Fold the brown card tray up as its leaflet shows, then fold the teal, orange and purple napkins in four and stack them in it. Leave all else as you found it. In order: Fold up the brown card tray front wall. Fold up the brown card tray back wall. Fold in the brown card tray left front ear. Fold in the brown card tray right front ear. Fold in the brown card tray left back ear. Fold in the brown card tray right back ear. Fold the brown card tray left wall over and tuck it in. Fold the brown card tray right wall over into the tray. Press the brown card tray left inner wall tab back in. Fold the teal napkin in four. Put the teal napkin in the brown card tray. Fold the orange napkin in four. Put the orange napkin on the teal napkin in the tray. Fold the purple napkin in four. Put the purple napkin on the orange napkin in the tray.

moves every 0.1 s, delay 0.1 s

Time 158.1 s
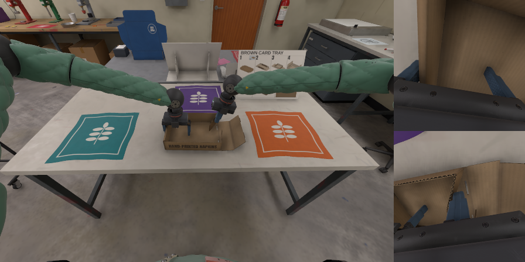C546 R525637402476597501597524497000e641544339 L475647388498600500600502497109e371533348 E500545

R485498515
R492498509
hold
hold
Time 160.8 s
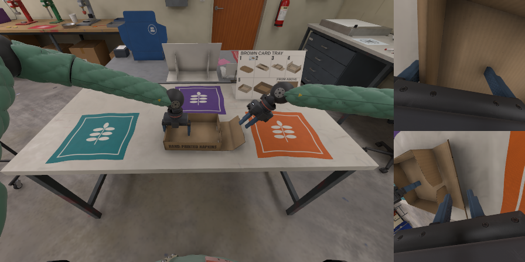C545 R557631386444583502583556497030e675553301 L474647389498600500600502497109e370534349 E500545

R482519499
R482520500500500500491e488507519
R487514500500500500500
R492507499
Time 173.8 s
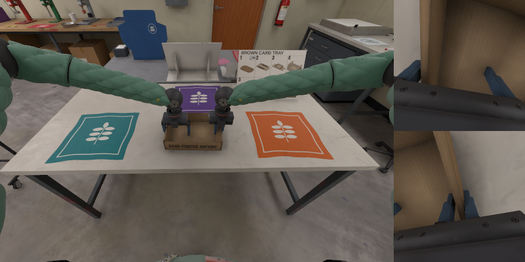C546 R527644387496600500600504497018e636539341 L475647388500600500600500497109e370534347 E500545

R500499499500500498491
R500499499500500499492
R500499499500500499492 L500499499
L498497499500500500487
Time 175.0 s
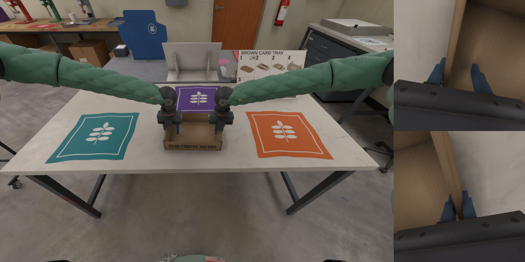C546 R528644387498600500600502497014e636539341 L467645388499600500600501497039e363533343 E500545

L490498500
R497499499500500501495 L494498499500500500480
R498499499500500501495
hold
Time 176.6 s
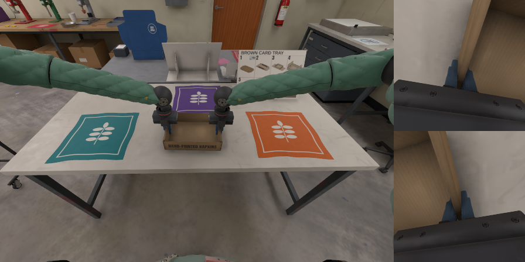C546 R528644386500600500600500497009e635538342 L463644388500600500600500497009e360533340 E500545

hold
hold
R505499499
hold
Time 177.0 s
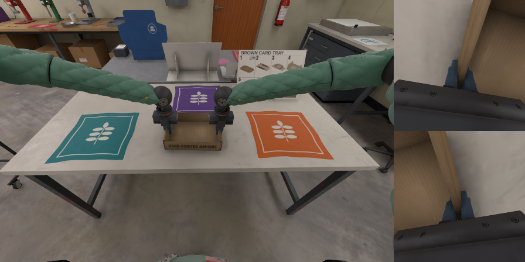C546 R528644386500600500600500497009e635538342 L463644388500600500600500497009e360532341 E500545

hold
R504500499 L496500499
R504501499 L497500499
R503501500 L498501500
R502502500 L499501500
R501503500 L499502500
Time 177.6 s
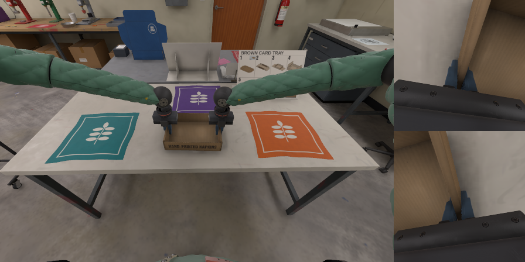C546 R528645386500600500600500497009e635538342 L463645388500600500600500497009e360533341 E500545

R501504499 L500502500
hold
hold
hold
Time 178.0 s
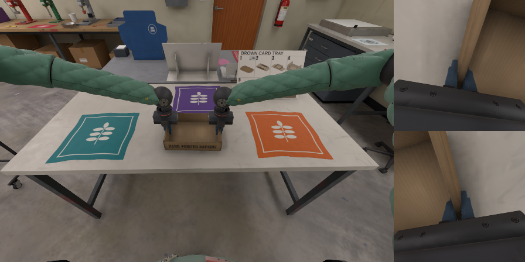C546 R528645387501600500600499497009e635538343 L463645389499600500600501497009e361533342 E500545

R500502499500500499516 L500501500500500500516
R500500499500500499526 L500499500500500500526
hold
hold
hold
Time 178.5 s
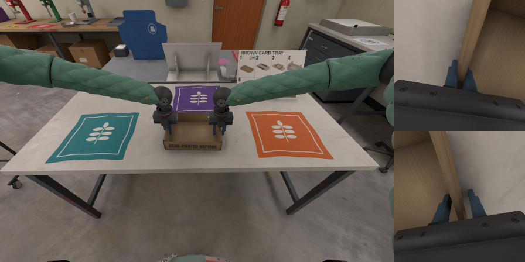C546 R528645386502600500600498497035e635538343 L463645388500600500600500497009e360532341 E500545

hold
hold
hold
hold
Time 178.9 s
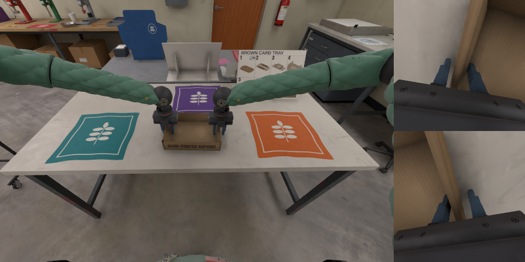C546 R528645386502600500600498497035e635538342 L463645388500600500600500497035e360532341 E500545

R500498500500500500503 L500498499500500500503
R499496499 L501496499
R498494499501500500505 L502493499
R498493499 L503492498
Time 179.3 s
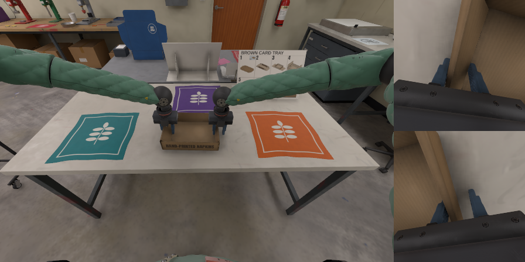C546 R528644386502600500600498497038e634538342 L464644388500600500600500497038e360532341 E500545

R498493499 L503493498
L502495499
L501497500500500501503
L500499499
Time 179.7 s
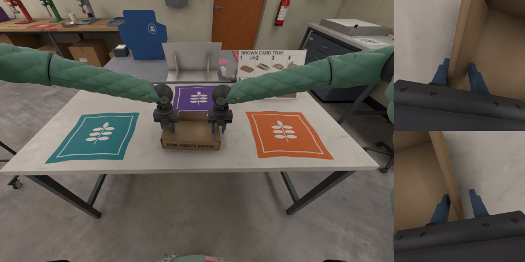C546 R527642386502600501600498497040e634537342 L465642388500600500600500497038e361531341 E500545

R500499499 L500499499
hold
L500498499500500500497
hold
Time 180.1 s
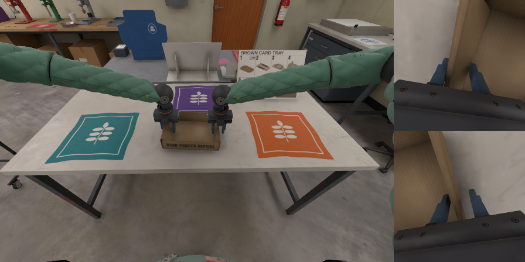C546 R527642386502600500600498497040e634537342 L465642388499600500600501497042e361531341 E500545

L500499499
hold
hold
R500490499 L498500499500500502496
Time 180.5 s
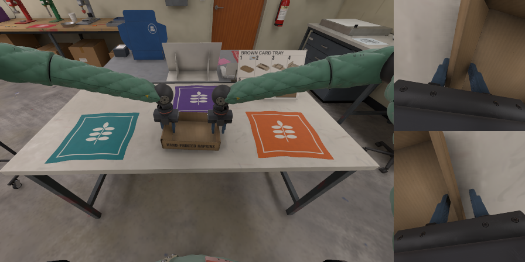C546 R527642386502600500600498497040e634537342 L465642388499600500600501497039e361531341 E500545

R500481499e498492500 L496502499500500503500
R500477499 L496503499501500503496
R500478498 L496503499501500504500
R500478498 L496502499500500504496
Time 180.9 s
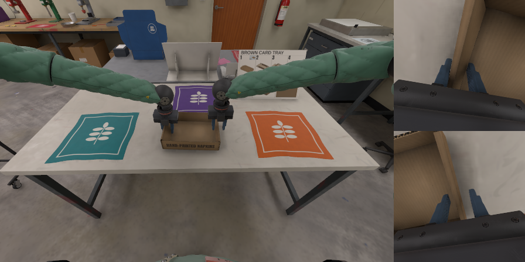C546 R527635386502600501600498497040e635533341 L463643388496600501600504497032e362531341 E500545

R499479499500499500495 L496501499500500504500
R493486498501496501500 L496501499500500504496
R488493496502492502495 L496501499500500503500
R485497495503491502500 L497501499500500502496
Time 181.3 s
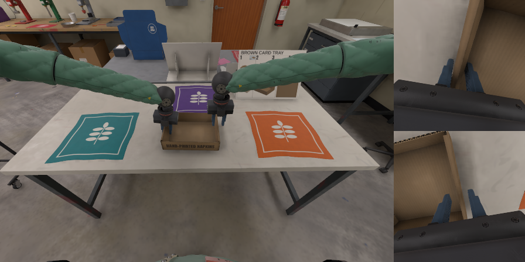C546 R525628386500600502600499501030e635529340 L461644388490600501599510497025e364530343 E500545

R485497496503491501495e488500508 L497500499
R485497496503490502500 L499500499500500501496
R485497495503491502495
R485498494503491502500 L500499499500500500496
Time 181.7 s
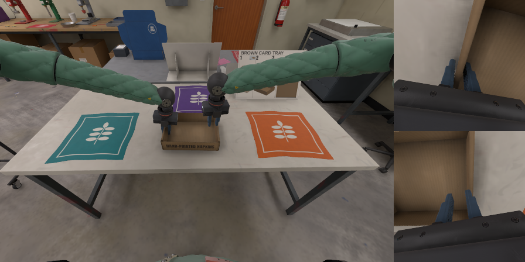C546 R519627384497600506599502516020e633529342 L461645388489599501599511497018e364530343 E500545

R486497496503491502500
R492497497 L500499499500500500496
hold
L500499498500500501496
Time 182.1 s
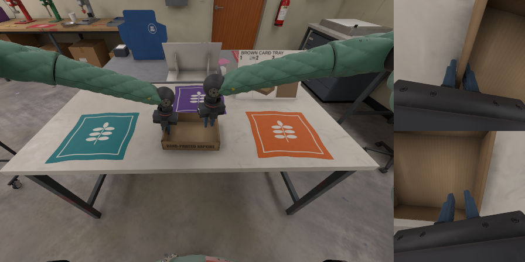C546 R514627383495600509597503525020e631529344 L461645388490599500599510497014e364530343 E500545

hold
L500499499500500502505
hold
R496498498502496500497
R489497496505489499500
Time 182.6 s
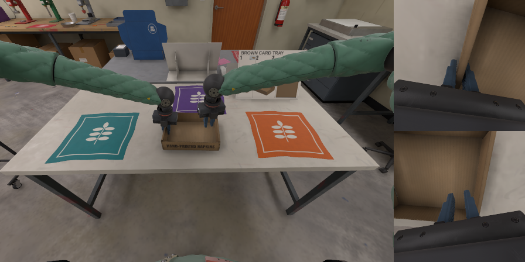C546 R514627383495599509597503525020e631529344 L461645388491600500600509497013e363531342 E500545

R484497494507486498500
R482497493507485498496e483495509
R482497493507484498495
R481496493508484498500
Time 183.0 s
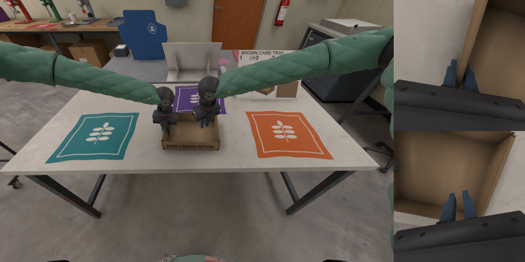C546 R508626381495599516590498543015e626527346 L461645388491600500600509497013e363531342 E500545

R482497493508485499500
R483497493507485499500
R483497493507485498497
R482496494508484498500
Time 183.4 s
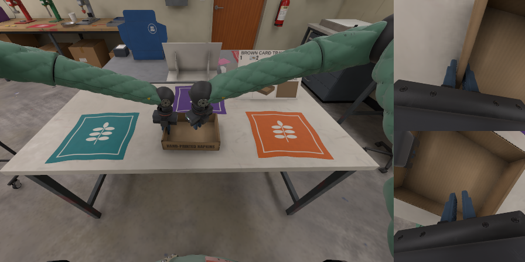C546 R500625379492596526577489562012e620525349 L461645388491600500600509497013e363531343 E500545

R482496493508484498500e483498507
R482496492507484498500e485495506
R482496493507485499492e484498506
R482497493507485499500e486501506
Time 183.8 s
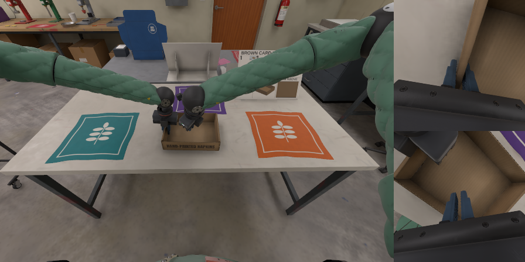C546 R491624376488593534559479578008e613522351 L461645388491600500600509497013e363531342 E500545

R481497493508484498500e484499506
R481497493508485498500e483499506 Le509501506
R478498494508485497500e479501508
R475501496508486496500e471501510
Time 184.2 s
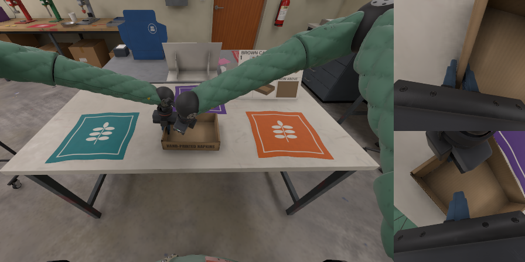C546 R481623374482589542537466587000e603520355 L461645388491600500600509497013e364530343 E500545

R473504497509487495500e466499510
R472504496509486495500e464500509 L500500499
R472504496509486495500e464501508
R472503496509487495500
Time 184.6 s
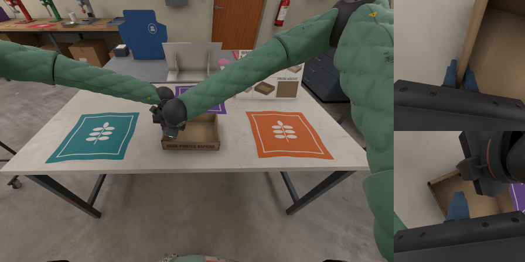C546 R469625372479584549515453587000e588518358 L461645388491600500600509497013e364530343 E500545

R479504497507490496500
R491506498504495498500
R499508498
R502507499
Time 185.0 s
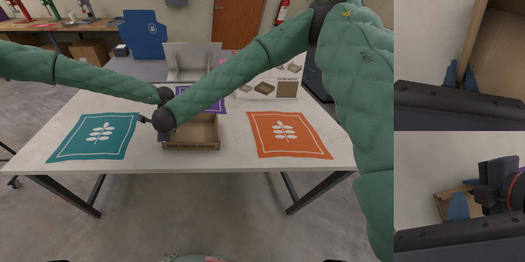C546 R462628372477581554502445584000e581518360 L461645388491600500600509497013e365530343 E500545

R502506499
R501506499
R501507499
R501509499
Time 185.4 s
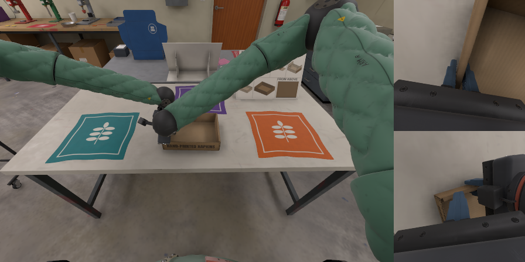C546 R462630372477581554502445583000e581521361 L461645389491600500600509497013e364530343 E500545

R501510499e497508503
R501512499e496508503
R501513499
R501514499
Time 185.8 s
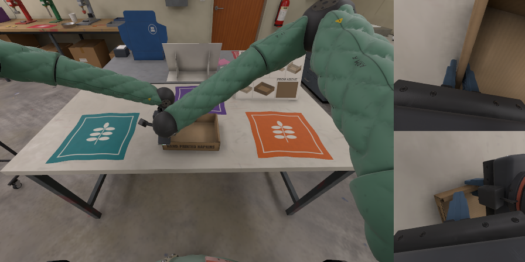C546 R461631372476580555502444583000e580522362 L461646389491600500600509497013e364531344 E500545

R501515499
hold
hold
hold
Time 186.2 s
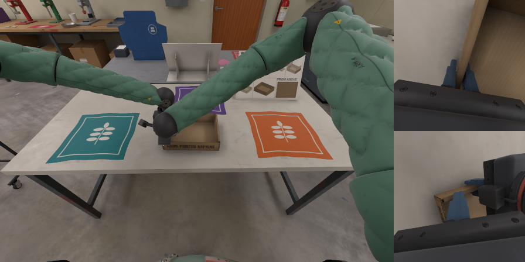C545 R461631373476580556503443582000e580522362 L461646389491600500600509497013e364531344 E500545

hold
hold
L500498499500500502510
L500498499500500501517
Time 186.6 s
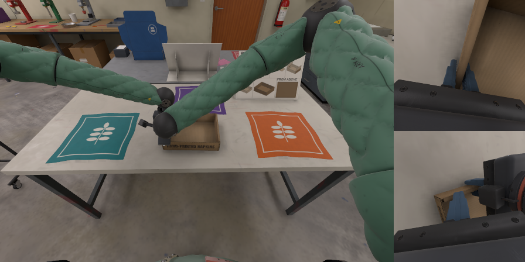C545 R461631373476580556503443582000e580522362 L461646389491600500600509497013e364531344 E500545

L500497499
L501497499500500501500
R502513499
hold
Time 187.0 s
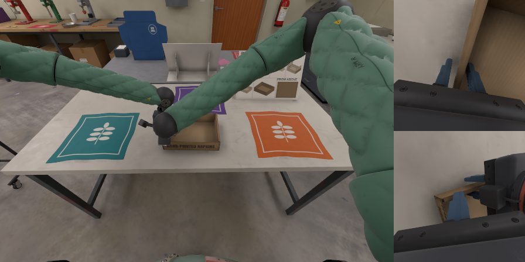C545 R461631373476580555503443582000e580522362 L461645389491600500600509497030e364531344 E500545

hold
L501498500500500500510
R502510499 L503498500
R502507499 L506497499500500499520
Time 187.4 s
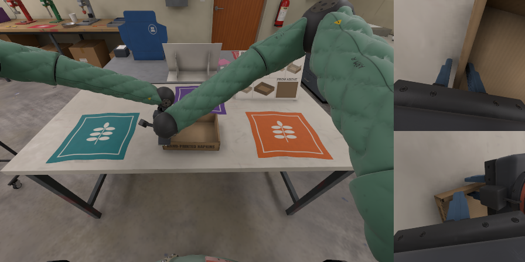C545 R461631373476580555503444583000e580522362 L461645389491600500600509497040e365531344 E500545

R502504499 L508496499500500498500
R502502499 L508496499501500498510
R502499499 L507496498
R502496499 L507496498500500499500
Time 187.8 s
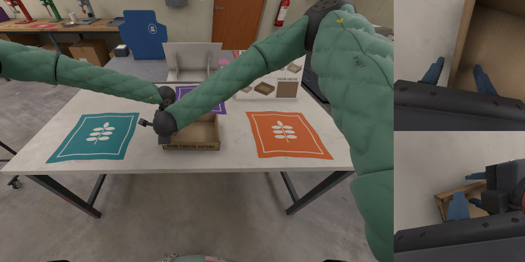C546 R462631372477581554502445583000e581521361 L464644388493600501600507497060e365531343 E500545

R501493499
R501492498e499495499 L503498499
R501492498
R501492498
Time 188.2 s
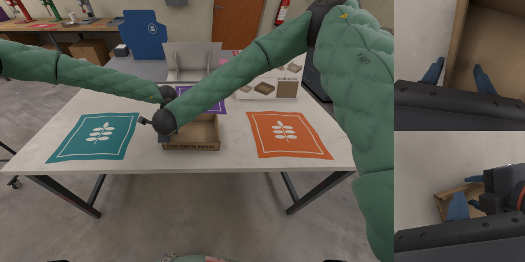C546 R462628372477581554502445584000e581519360 L466644388494600500600506497060e365530343 E500545

R501494499
hold
hold
hold
hold
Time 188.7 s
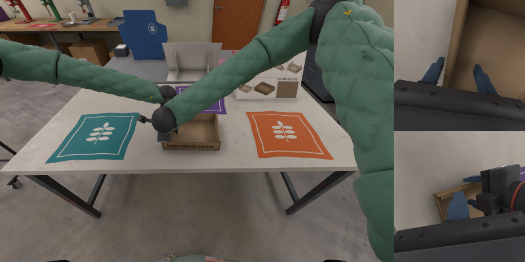C546 R462627372477581554502445584000e581517360 L466644388494600500600506497060e365531343 E500545

hold
hold
L502499499
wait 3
R507495493 L501486499
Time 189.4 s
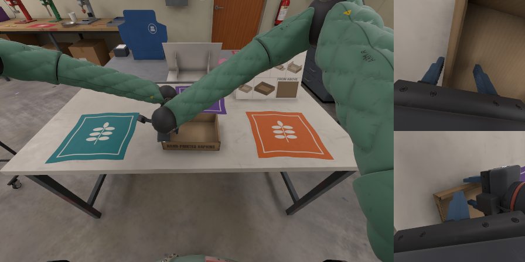C546 R462627372477581554502445584000e581517360 L466644388494600500600506497060e366531344 E500545

R513491488 L502474498e500490498
R516488486 L503469498e500486497
R515489487500500500510 L503470499
R513492494498500499507 L503471499
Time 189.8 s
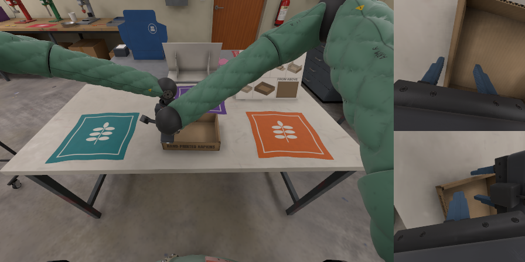C546 R468623367477581554502445584000e587514358 L466632388494600501600506497060e364524341 E500545

R509495501497500498509 L500473499500501500500
R508496503496500497500 L488481499500507499500
R508496503496500497506e505493497 L476489499499514499497
R508495503496500498500e506492496 L471493499499517499500
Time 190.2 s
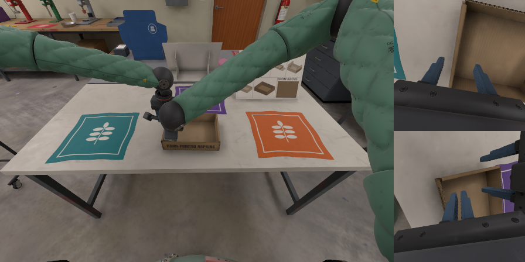C546 R470621368479584550500449586011e589512356 L463624388495600501599505489060e361521338 E500545

R509495503496500498504 L471493498500517499500
R510496503496499497500 L471494498500518499500
R509496504496499497505 L472494499499518499500e481505484
R506497507495500497500 L472494499499517499500e481504483
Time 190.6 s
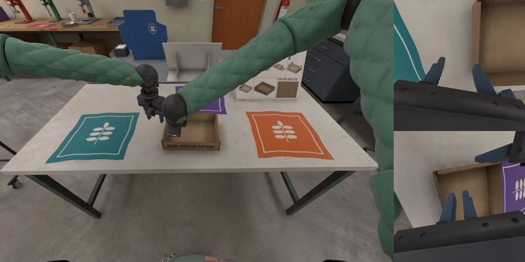C546 R475620370482588544498455589020e592507354 L450622388497600501593503463057e349523329 E500545

R504499510493501497504 L472493499499517499497e480506482
R503501512492501497500 L471493499499517499497e482508483
R503500512493500498504 L471494499500518499500e482507482
R503500511493500498500 L473496498500518499500
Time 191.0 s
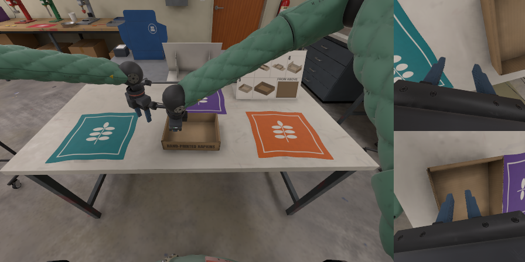C546 R476620375487593535496464593028e593506353 L437619388500600500580501440054e340524320 E500545

R504500511493500497505 L477499498500517500500
R504500512493500497500 L477500499500517500500
R503500511493501497504 L477501499500518500500
R503500511493501497500 L477501498500518501500
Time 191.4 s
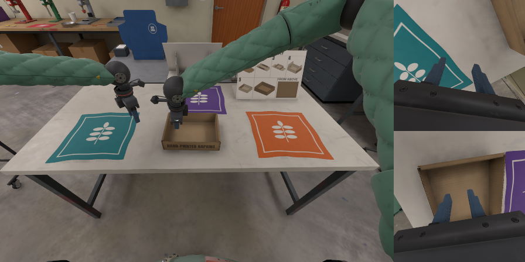C546 R477621380490596525495475597037e594507354 L426620388501600500561500421054e333527312 E500545

R503500511492500497504 L477500498500517501497e493504491
R504500511493500497500 L477500499500517500500
R503500511493500498505 L477500499500517500500
R503499512493500497500e492511506 L477500498500518500500
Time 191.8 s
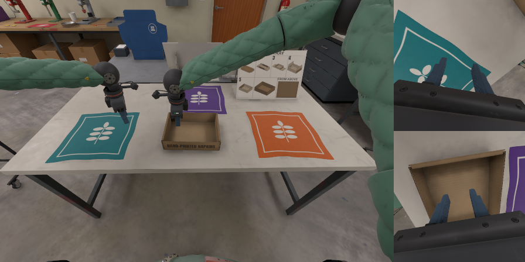C546 R478621386495599512495488599046e593511355 L414620388500600500534500406051e326530303 E500545

R503499512493500497504 L477500498500518500500
R503499511493501497500 L476500499500517501500
R503500509493501498500 L479500499500516501500
R502499506496500499500 L488499499500510500500
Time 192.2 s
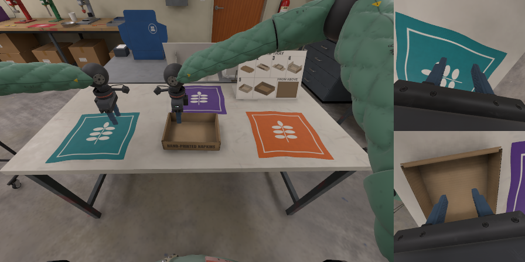C546 R480622391499600501495499600050e592515357 L404621388500600500508500400051e322533297 E500545

hold
L501498498
hold
hold
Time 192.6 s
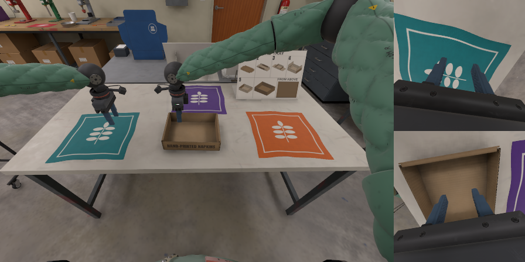C546 R480622392500600500495500600050e591515357 L402621388500600500505500400051e321534296 E500545

hold
R501499499 B500502500
B500507500
B500514500
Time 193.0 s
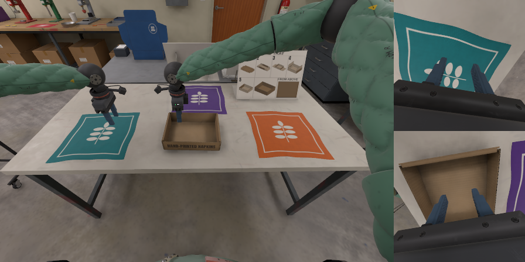C546 R479622392500600500495500600050e591515357 L402621388500600500505500400051e321534296 E500545

B500521500
B500529500
B500535500
B500540500
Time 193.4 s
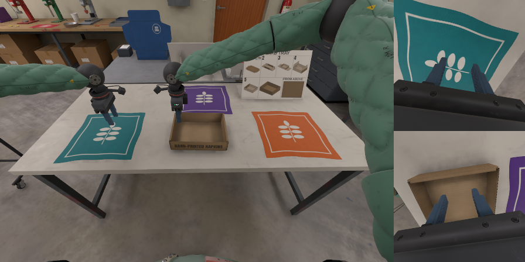C546 R479622392500600500495500600050e590515357 L401622388500600500505500400051e320534295 E500545

B500544500
B500547501
B500549501
B500551501
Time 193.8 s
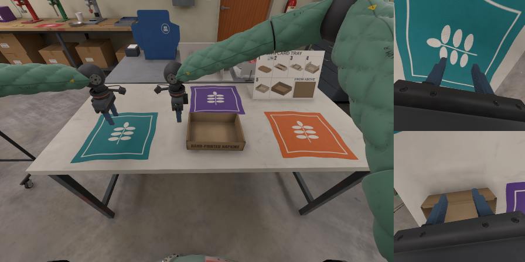C546 R479622392500600500495500600050e594515357 L402621388500600500505500400051e324534296 E500545

L500499499 B500548500
B500547501
R503498499500500500500 B500544501
B500540500
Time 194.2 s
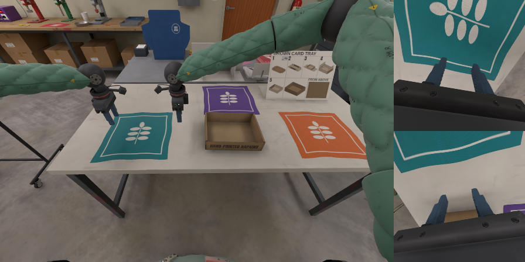C546 R480622392500600500495500600050e594515357 L403622388500600500505500400051e324533296 E500545

B500535500
R502499499 B500529500
B500522500
B500514501
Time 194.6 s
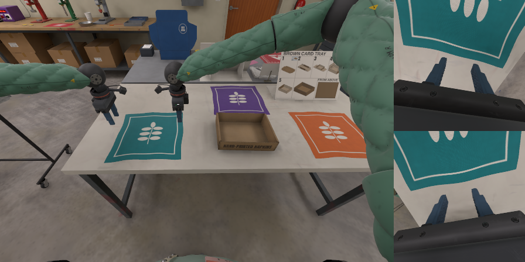C546 R480622392500600500495500600050e594515357 L403622388500600500505500400051e324533296 E500545

B500507500
hold
hold
hold
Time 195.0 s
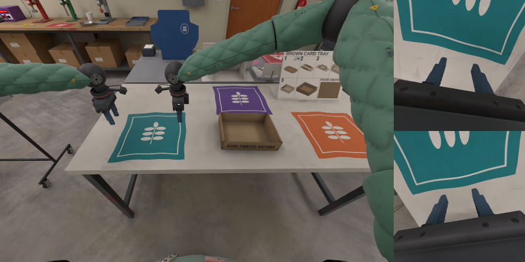C546 R480622392500600500495500600050e592515357 L403621388500600500505500400051e322533296 E500545

hold
R500513499 L500514499
R502527499 L503528499
R504533500 L504532500
